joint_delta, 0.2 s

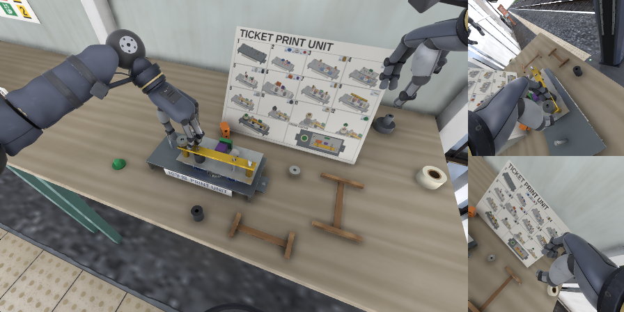R joints 115 69 -86 121 81 -89 56, 485 -297 1135, 0 0 -100, 100 -9 0, 36, tips 15 21 125, 23 72 125, 6 73 125, -10 40 66, -21 39 59. L joints 77 36 -70 82 113 -89 -72, 529 119 968, -1 0 -100, 45 89 0, 38, tips 15 -20 125, 24 -73 126, 7 -73 126, -10 -40 66, -21 -39 60. Torso joints 667. Base. Head 0 50. Camera 139 -12 1376, 64 1 -77, 0 -100 -1

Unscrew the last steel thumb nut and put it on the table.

R500500500500500500500501t500499500m500500500r500500500l500500500 L499504501501500499498489t500495500i500506500m500506500r500500500l500500500 B500500500
